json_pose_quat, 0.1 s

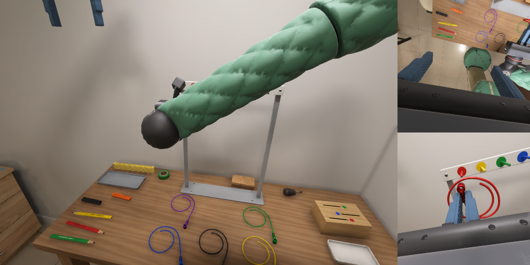R 704 175 475, 100 0 0, 0 -100 0, 8. L 602 415 690, 0 0 -100, 0 -100 0, 110. Camera 151 23 651, 88 18 -45, 20 -98 0
{"right": {"position": [0.704, 0.175, 0.475], "rotation": [0.000, 0.706, -0.002, 0.708], "gripper": 0.008}, "left": {"position": [0.602, 0.415, 0.690], "rotation": [0.001, 1.000, 0.000, -0.001], "gripper": 0.110}}

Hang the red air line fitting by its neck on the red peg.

{"right": {"position": [0.709, 0.176, 0.476], "rotation": [0.000, 0.706, -0.001, 0.708], "gripper": 0.000}, "left": {"position": [0.601, 0.416, 0.690], "rotation": [0.000, 1.000, 0.000, 0.000]}}
